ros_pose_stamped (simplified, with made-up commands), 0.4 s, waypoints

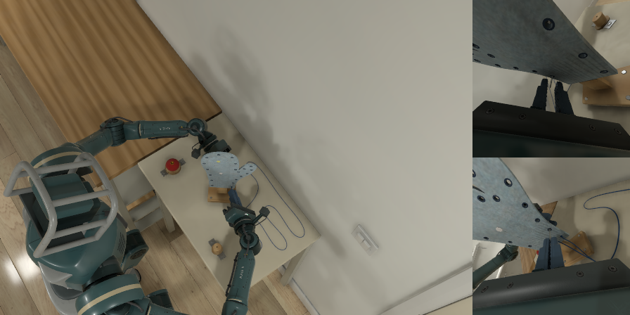R 524 -12 121, 19 94 -29, 62 -34 -70, 2. L 555 49 120, 20 -93 -30, -36 21 -91, 15. Base. Camera 205 -553 1754, 22 36 -91, 89 -45 3
right_pose: {position: {x: 0.5239, y: -0.0117, z: 0.1206}, orientation: {x: -0.773, y: -0.218, z: -0.270, w: 0.532}}
right_gripper: {position: 0.0018}
left_pose: {position: {x: 0.5551, y: 0.0491, z: 0.1201}, orientation: {x: 0.209, y: -0.778, z: 0.592, w: 0.032}}
left_gripper: {position: 0.0148}
base: {forward: 0.0000, left: 0.0000, turn_left: 0.000}

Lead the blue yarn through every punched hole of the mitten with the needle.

right_pose: {position: {x: 0.5321, y: 0.0044, z: 0.1206}, orientation: {x: -0.774, y: -0.216, z: -0.267, w: 0.532}}
right_gripper: {position: 0.0000}
left_pose: {position: {x: 0.5555, y: 0.0494, z: 0.1205}, orientation: {x: 0.210, y: -0.780, z: 0.589, w: 0.032}}
base: {forward: 0.0002, left: 0.0001, turn_left: 0.000}
